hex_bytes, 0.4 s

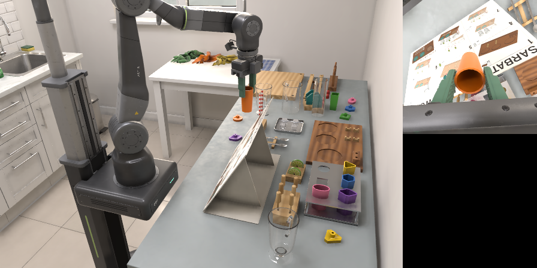R 130 491 1132, 0 100 0, 73 0 69, 42. Base. Camera 1685, -3 50 87, 100 6 0

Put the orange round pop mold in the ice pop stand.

41BA17772800800800B5B800800800
